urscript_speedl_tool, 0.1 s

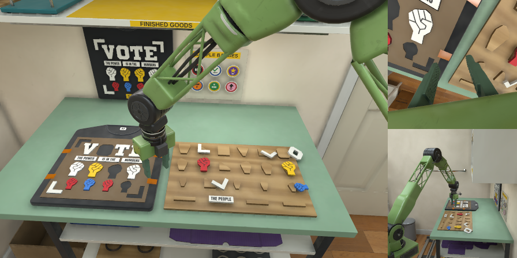R -102 587 558, -1 100 0, 78 1 62, 53. Base. Camera 648, 1 61 80, 100 -2 0

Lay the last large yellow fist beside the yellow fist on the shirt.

speedl(in_tool([-0.105, 0.203, 0.002, -0.02, 0.01, 0.57]), a=5)
rq_move(124)
set_base([0.000, 0.000, 0.00])
